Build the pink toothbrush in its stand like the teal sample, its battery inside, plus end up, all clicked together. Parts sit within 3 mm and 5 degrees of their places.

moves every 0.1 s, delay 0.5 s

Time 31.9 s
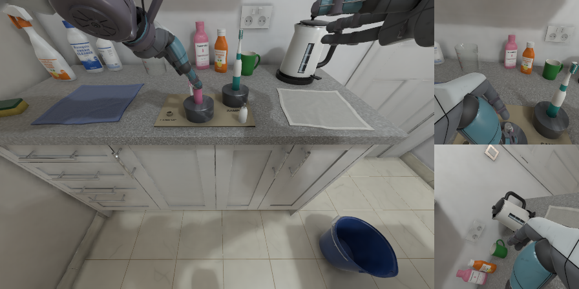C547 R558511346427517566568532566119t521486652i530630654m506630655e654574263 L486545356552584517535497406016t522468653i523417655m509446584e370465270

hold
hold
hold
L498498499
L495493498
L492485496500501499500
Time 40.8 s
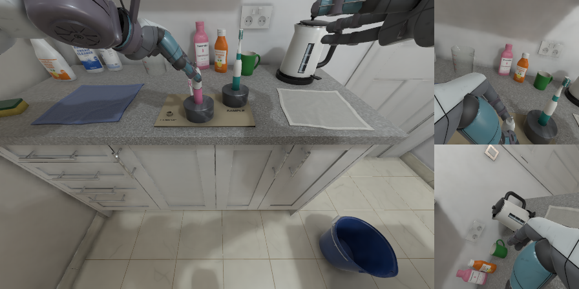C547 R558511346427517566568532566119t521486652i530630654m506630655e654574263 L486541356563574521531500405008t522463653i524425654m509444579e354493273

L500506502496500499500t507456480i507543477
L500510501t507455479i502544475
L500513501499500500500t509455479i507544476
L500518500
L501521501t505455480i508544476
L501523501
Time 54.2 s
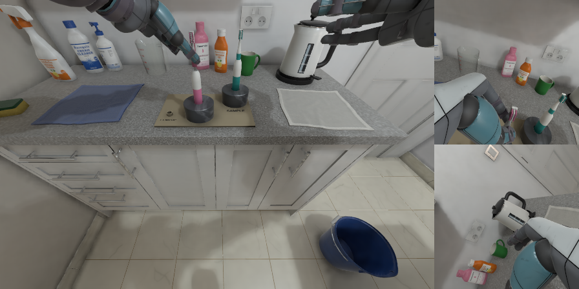C547 R558511346427517566568532566119t521486652i530630654m506630655e654574264 L486531356565573520537493407000t522457653i525430655m509444578e355488272

Lt500501500i501500500
Li501500500
Lt500501500i500499500
L500502500t500501500
Lt500503500i499497500
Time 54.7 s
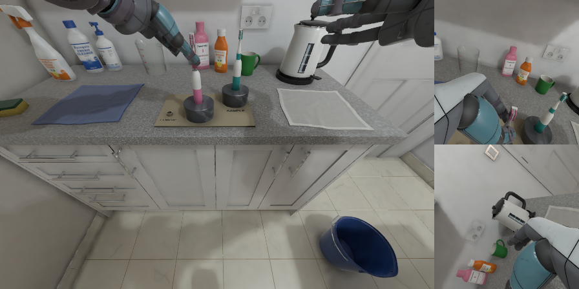C547 R558511346427517566568532566119t521486652i530630654m506630655e654574264 L486531356565573520537493407000t522457653i525430655m509444578e355488272

Lt500507500i499491499m500501504
Lt500511500i498486499m500502509
Lt499510500m500502509
Lt499505500m500501509
Li499498500m499500506
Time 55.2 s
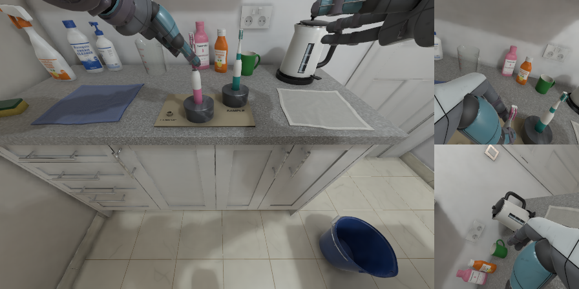C547 R558511346427517566568532566119t521486652i530630654m506630655e654574263 L486532356565573520537492407003t522459653i525428655m509444578e355489272

hold
Lm500499502
hold
Lm500500501
L499499500
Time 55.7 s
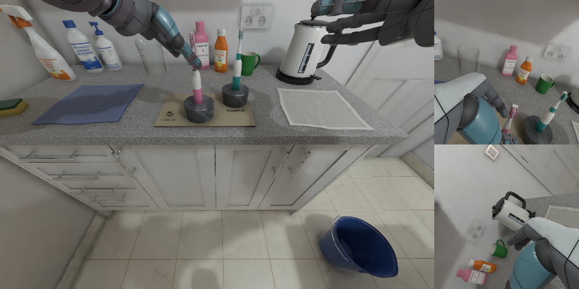C547 R558511346427517566568532566119t521486652i530630654m506630655e654574263 L486532356565573520537492407020t521470653i523414654m509446589e355489272

L497496499
L493491497500500501500
L488484493499501503500
L485478490499502506500
L487471487498504510500
L492466486498506514500e506481492
L501466488498507517500
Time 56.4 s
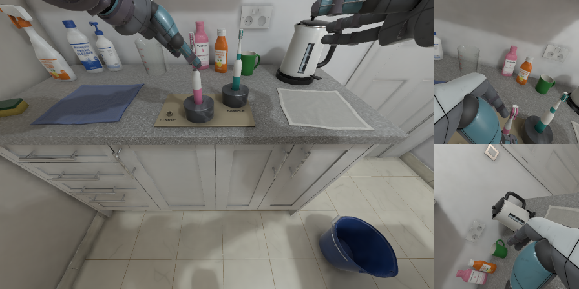C547 R558511346427517566568532566119t521486652i530630654m506630655e654574263 L485531356565573520537492407020t521470653i523414654m508446593e355489272

L508470491498507519500
L515475495499507519500
L519481497499508518500
L519490501499507516500
L517496503500506514500
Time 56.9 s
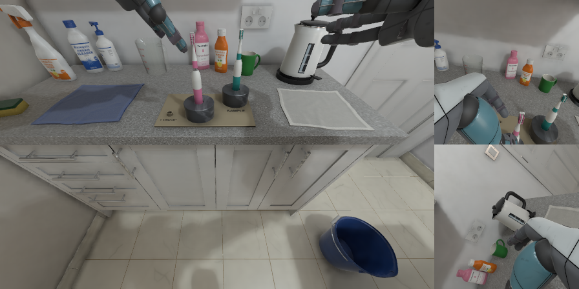C547 R558511346427517566568532566119t521486652i530630654m506630655e654574263 L479519351556581516533495406020t521470653i523414654m508446593e354483265

L513502504501504511500
L509505503501503509500e517491511
L505507502500502506500
L502506502500502503500
L500504501
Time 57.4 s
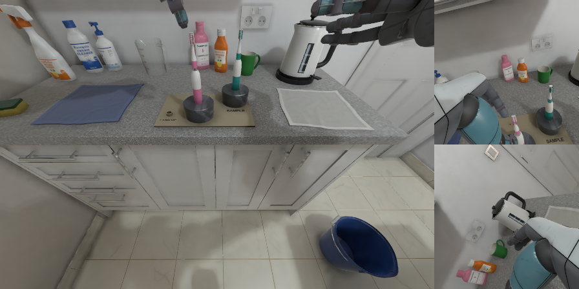C547 R558511346427517566568532566119t521486652i530630654m506630655e654574264 L484509348530595508521502402020t521470653i523414654m508446593e368467269

hold
hold
hold
L500503501
L499506502
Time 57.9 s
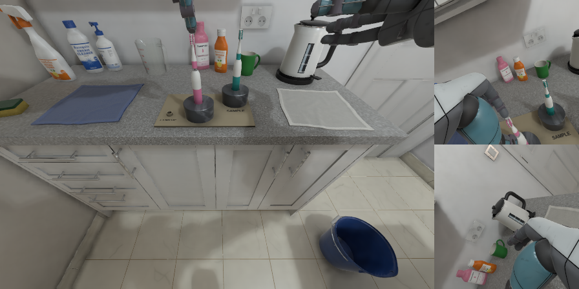C547 R558511346427517566568532566119t521486652i530630654m506630655e654574263 L488511350517598507515505401020t521470653i523414654m508446593e375462274

L499508501
L499507500
L500507499
L500507499
L500509499
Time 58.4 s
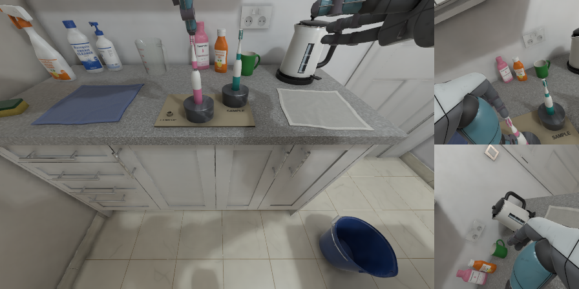C547 R558511346427517566568532566119t521486652i530630654m506630655e654574263 L488512350517598508514505401020t521470653i523414654m508446593e375463274

L500512499
L500514500
L500515500i499500501
L500515501
L500513501
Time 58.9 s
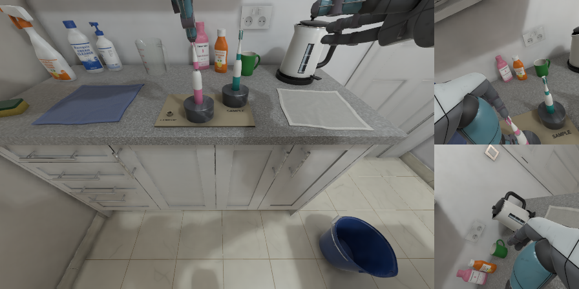C547 R558511346427517566568532566119t521486652i530630654m506630655e654574264 L488515350517598508514506401020t521470653i523414654m508446593e375463274

hold
hold
Li499497502
hold
hold
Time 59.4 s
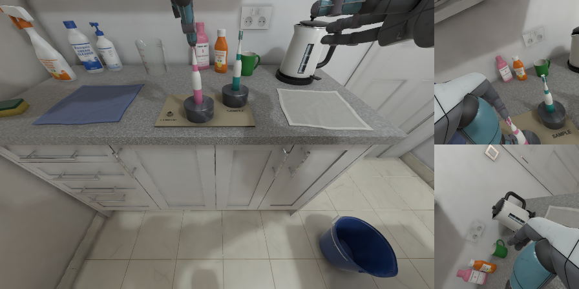C547 R558511346427517566568532566119t521486652i530630654m506630655e654574264 L488516349517598510514508401019t521470653i523416654m508446593e374464274

hold
hold
L500509502
L500504502
L500496502496500499500i500500499e499502502
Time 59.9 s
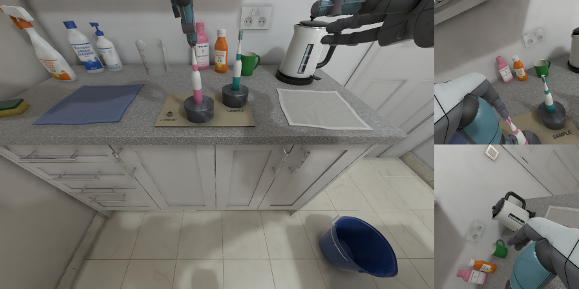C546 R558511346427517566568532566119t521486652i530630654m506630655e654574264 L488516349516598511514508401020t521470653i522414656m508446593e374464274

L499489501498500497500i500501499
L494484498500500492500
L489484494501500488500
L481487489501500485500
L475491486502500484500
L471495484502500484500
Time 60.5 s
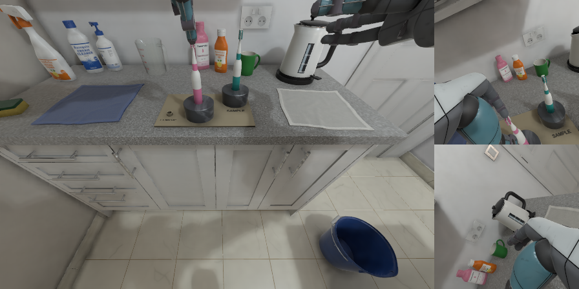C547 R558511346427517566568532566119t521486652i530630654m506630655e654574263 L488515349517598508514506401020t521470653i522413655m508446593e374463274

L470497483502500486500e459541471
L473499484501500489500
L478501487501500491500
L484502491501500493500
L489502493500500495500
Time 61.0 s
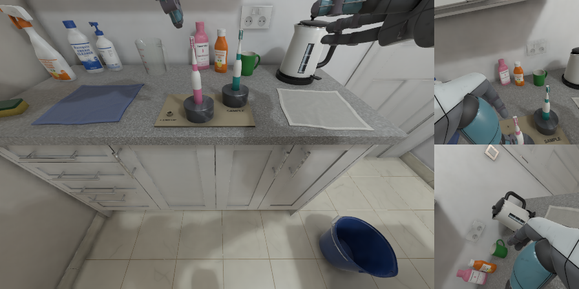C547 R558511346427517566567532566119t521486652i530630654m506630655e654574263 L481508345538592511516505401020t521470653i522414655m508446593e361472266

hold
L499501499
hold
hold
hold
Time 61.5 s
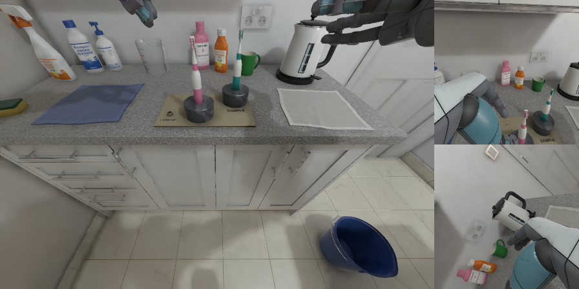C547 R558511346427517566567532566119t521486652i530630654m506630655e654574263 L470507338554583514517505402020t521470653i522414655m508446593e345489253

hold
hold
hold
hold
hold
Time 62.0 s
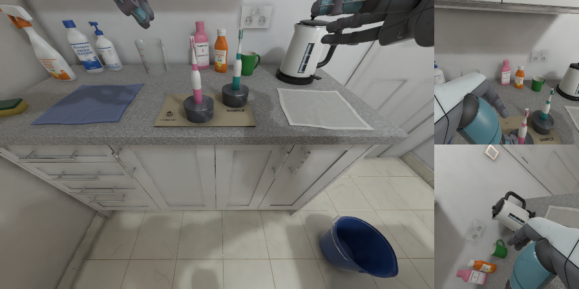C547 R558511346427517566568532566119t521486652i530630654m506630655e654574263 L469507338555583513517504402020t521470653i522414655m508446593e344491251

hold
hold
hold
hold
hold
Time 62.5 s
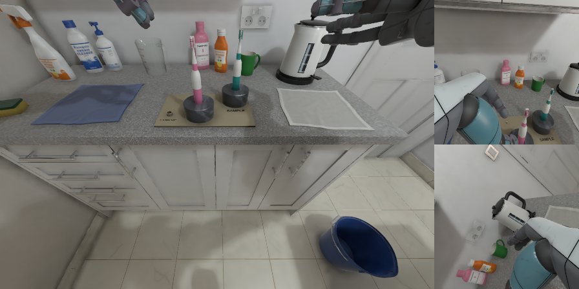C547 R558511346427517566568532566119t521486652i530630654m506630655e654574263 L469507338555583513517504402020t521470653i522414655m508446593e344491251

done
